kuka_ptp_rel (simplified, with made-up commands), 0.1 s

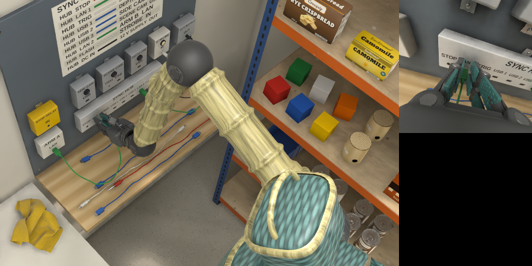R joints 120 2 3 110 6 54 -5, 868 -224 173, 90 -6 -43, -7 -100 1, 16. Torso joints 783. Base. Camera 41 466 1696, 30 -48 -82, -76 -65 11

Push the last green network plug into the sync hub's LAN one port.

PTP_REL {A1 -0.17, A2 -0.03, A3 -0.03, A4 -0.50, A5 0.02, A6 -0.14, A7 -0.03}
GRIP(0.0)
